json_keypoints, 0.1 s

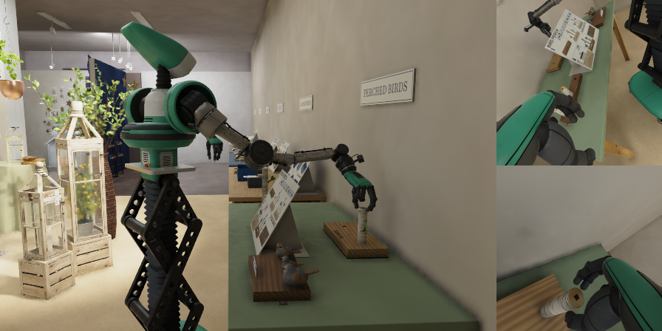R 499 -617 976, 0 -3 -100, -8 -100 3, 42, tips 14 19 124, 24 76 125, 6 75 125, -10 41 59, -22 40 53. L 452 344 1079, 0 0 -100, 1 100 0, 50, tips 15 -14 124, 24 -79 125, 6 -79 125, -10 -41 66, -22 -39 60. Base. Camera -663 -1407 1309, 61 78 -13, 79 -62 0
{"right": {"points": [499.3, -614.0, 1095.8, 501.4, -586.7, 975.0, 496.2, -648.3, 976.8], "thumb": [14.5, 18.6, 123.9], "index": [24.0, 75.6, 125.0], "middle": [6.4, 75.3, 125.0], "ring": [-9.8, 41.4, 59.2], "little": [-22.0, 40.5, 53.1]}, "left": {"points": [452.6, 344.1, 1199.4, 452.4, 379.0, 1079.4, 452.0, 308.9, 1079.4], "thumb": [15.2, -14.1, 124.4], "index": [23.8, -79.5, 125.4], "middle": [5.8, -78.9, 125.4], "ring": [-9.8, -40.6, 65.9], "little": [-21.6, -39.2, 59.6]}, "base": [0.0, 0.0, 0.000]}

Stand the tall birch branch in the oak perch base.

{"right": {"points": [497.7, -611.4, 1117.7, 495.2, -574.2, 996.9, 499.9, -653.5, 998.6], "thumb": [15.0, 8.9, 123.9], "index": [24.0, 85.8, 125.0], "middle": [6.4, 84.6, 125.0], "ring": [-9.8, 40.1, 65.0], "little": [-21.0, 39.6, 58.1]}, "left": {"points": [452.5, 344.0, 1199.2, 452.2, 378.8, 1079.1, 451.8, 309.2, 1079.2], "thumb": [15.2, -14.0, 124.4], "index": [23.8, -79.3, 124.6], "middle": [5.8, -78.2, 125.4], "ring": [-9.8, -40.7, 65.8], "little": [-21.4, -39.2, 59.5]}, "base": [0.1, 0.1, 0.000]}
